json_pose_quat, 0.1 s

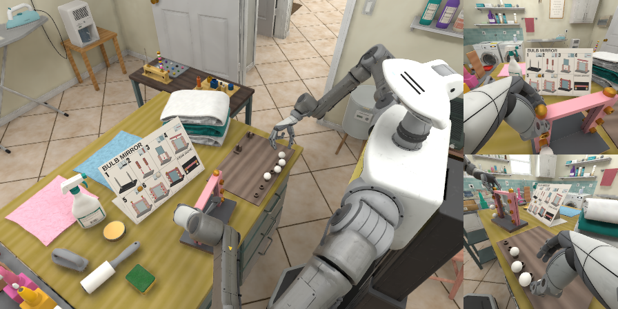R 460 -333 105, -27 48 -84, 86 51 2, 51, tips 13 17 134, 25 85 135, 7 85 135, -11 44 71. L 564 229 210, 8 -54 -84, -99 -15 0, 24, tips 15 -29 133, 25 -68 135, 7 -69 135, -11 -47 60. Base. Camera 157 669 1120, 35 -60 -72, -87 -50 -1
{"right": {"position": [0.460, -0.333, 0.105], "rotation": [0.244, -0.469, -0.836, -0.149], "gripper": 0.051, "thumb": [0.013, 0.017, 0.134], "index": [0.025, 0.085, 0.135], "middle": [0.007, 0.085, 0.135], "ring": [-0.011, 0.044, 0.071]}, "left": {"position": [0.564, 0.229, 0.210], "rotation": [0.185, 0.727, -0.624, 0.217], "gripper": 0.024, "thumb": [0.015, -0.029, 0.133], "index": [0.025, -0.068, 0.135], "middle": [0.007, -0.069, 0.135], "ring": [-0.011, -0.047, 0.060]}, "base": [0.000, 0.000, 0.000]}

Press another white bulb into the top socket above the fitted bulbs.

{"right": {"position": [0.460, -0.346, 0.090], "rotation": [0.259, -0.482, -0.824, -0.148], "ring": [-0.011, 0.044, 0.070]}, "left": {"position": [0.565, 0.229, 0.210], "rotation": [0.184, 0.726, -0.625, 0.218], "gripper": 0.009, "thumb": [0.021, -0.071, 0.115], "index": [0.023, -0.047, 0.127], "middle": [0.006, -0.048, 0.125], "ring": [-0.011, -0.046, 0.061]}}
